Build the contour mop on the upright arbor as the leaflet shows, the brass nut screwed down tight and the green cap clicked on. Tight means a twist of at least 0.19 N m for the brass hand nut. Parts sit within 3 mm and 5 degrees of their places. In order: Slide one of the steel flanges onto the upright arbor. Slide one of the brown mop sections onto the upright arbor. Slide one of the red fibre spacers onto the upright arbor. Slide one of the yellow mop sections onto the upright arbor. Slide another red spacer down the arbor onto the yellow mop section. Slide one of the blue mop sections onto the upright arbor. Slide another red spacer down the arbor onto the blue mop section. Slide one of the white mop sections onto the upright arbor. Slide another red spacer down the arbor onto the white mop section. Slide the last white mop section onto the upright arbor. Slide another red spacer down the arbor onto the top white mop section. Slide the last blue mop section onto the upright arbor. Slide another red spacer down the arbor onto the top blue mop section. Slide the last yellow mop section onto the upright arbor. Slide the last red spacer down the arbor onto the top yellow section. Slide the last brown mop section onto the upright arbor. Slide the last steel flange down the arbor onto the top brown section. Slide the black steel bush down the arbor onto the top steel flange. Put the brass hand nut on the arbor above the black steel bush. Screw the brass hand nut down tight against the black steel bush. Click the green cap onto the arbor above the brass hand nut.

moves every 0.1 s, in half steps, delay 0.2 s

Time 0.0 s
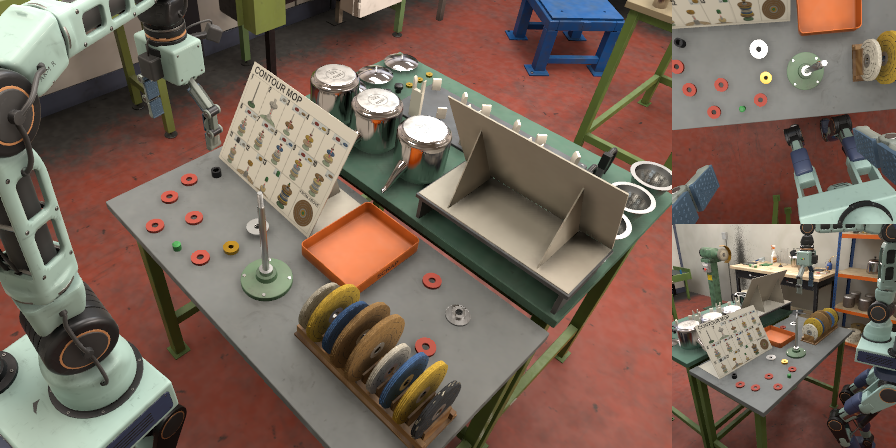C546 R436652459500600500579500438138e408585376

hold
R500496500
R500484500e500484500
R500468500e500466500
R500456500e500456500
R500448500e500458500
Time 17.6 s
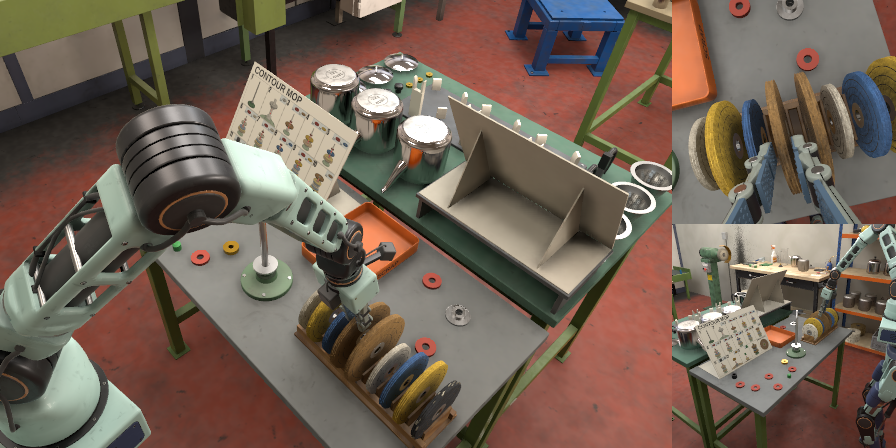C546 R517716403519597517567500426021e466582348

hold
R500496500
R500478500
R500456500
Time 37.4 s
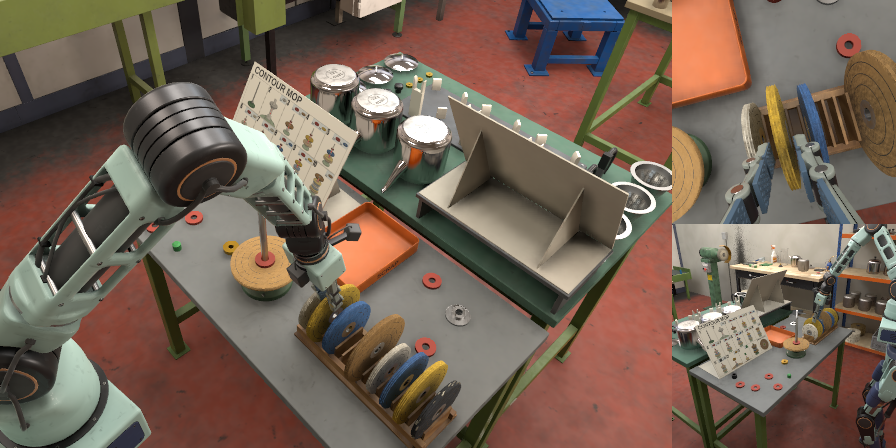C546 R504720418519597517567500426024e466583359

hold
hold
R500488500
R500468500
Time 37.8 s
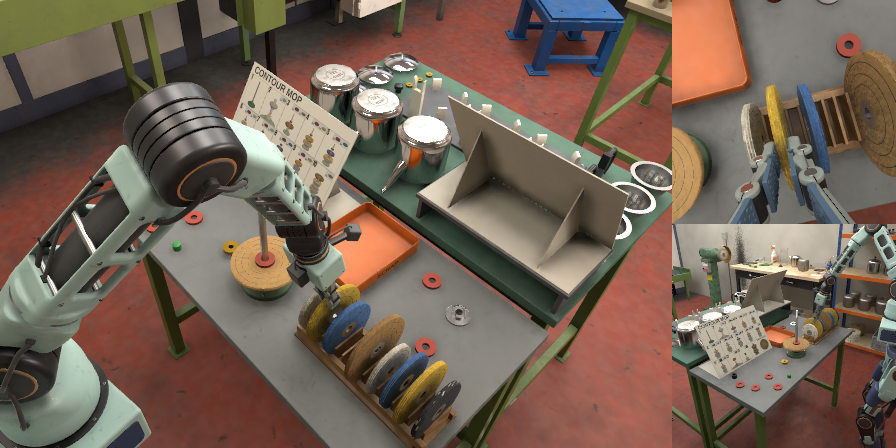C546 R504720418519597517567500426011e466583359

R500440500
R500420500e474472452
R496416503499498496500
R489432506495494487500
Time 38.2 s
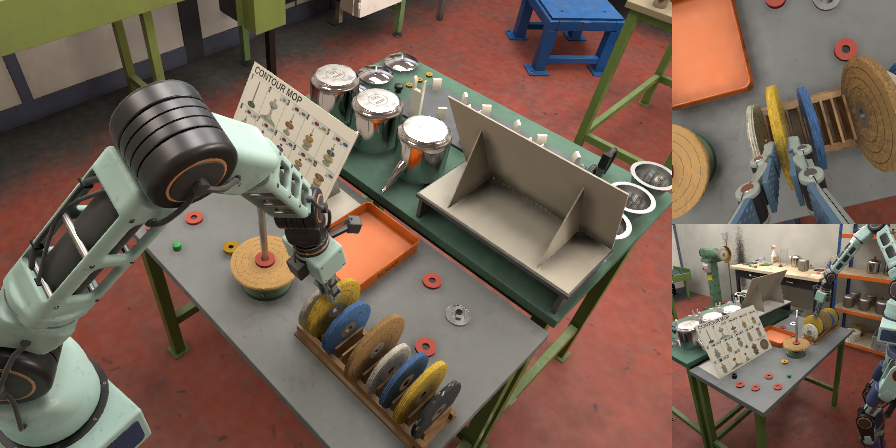C546 R504716418519597517567500426011e463580355

R477448517489492478500
R466456525486490472500
R461460529483488469500
R459466529483486469500
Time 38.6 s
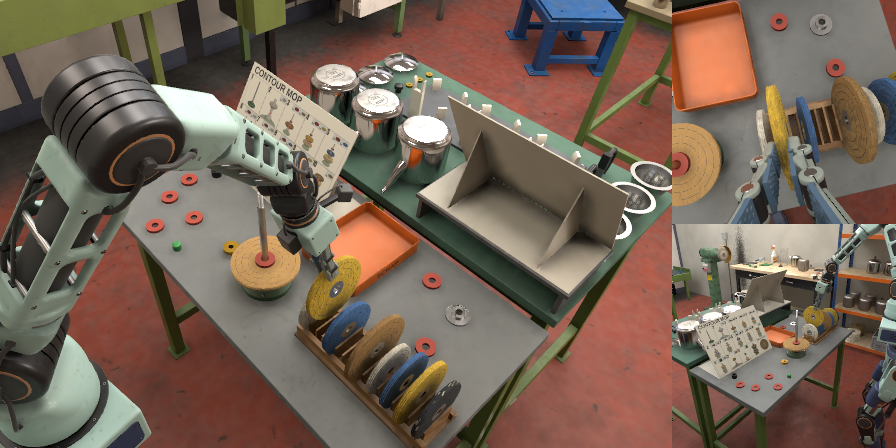C546 R501698420527595515569491429011e451572354

R457472529483486469500e461490537
R457478529485486468500
R456480532485486468500
R454482534486486470500
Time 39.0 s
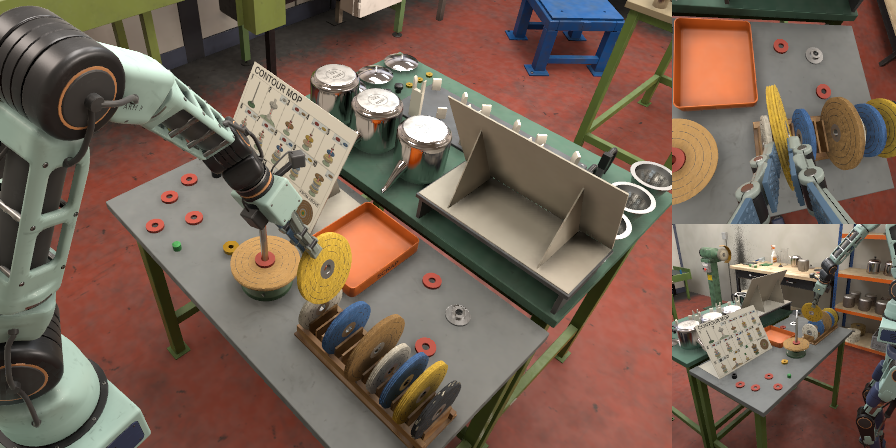C546 R492691426548587507571465438011e438567363

R452484534486486470500
R452486534485486468500
R454486536485488468500
R454488536485488468500
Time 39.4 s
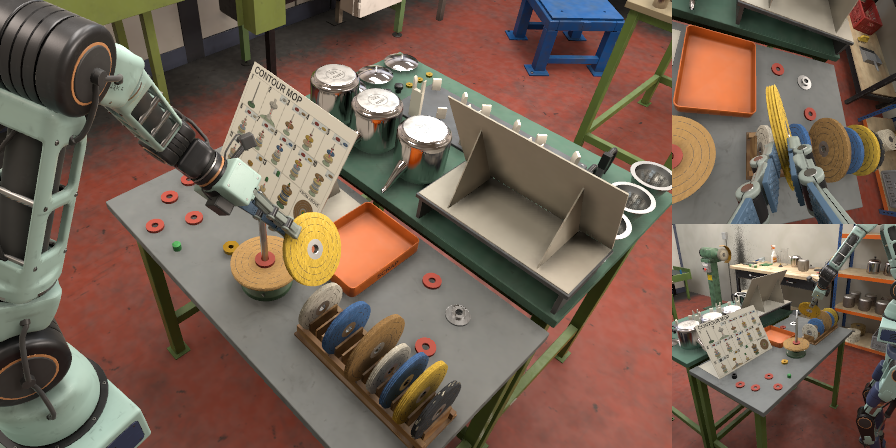C546 R482687433567574504566443451011e434568373

R454490532485486468500
R455490530485484468500
R459490529485486468500
R461490529485488468500
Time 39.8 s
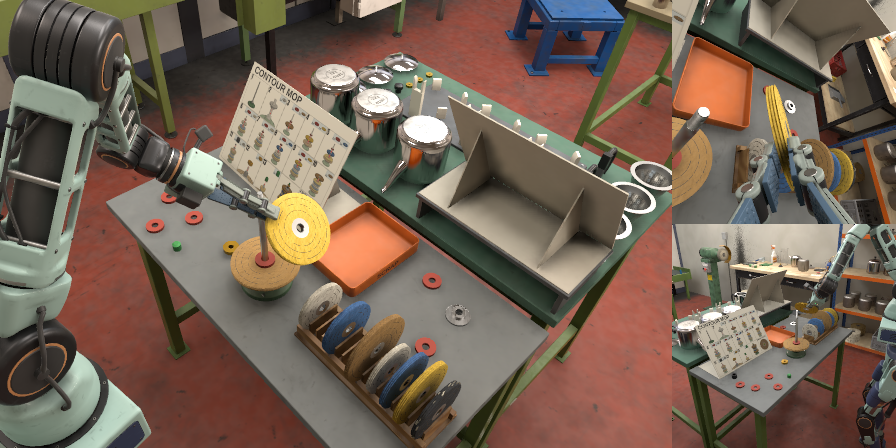C546 R472684441583556504553423464011e432574388

R459492529485486468500e477548566
R459494529485486468500
R463496528485486468500
R463500526485486468500
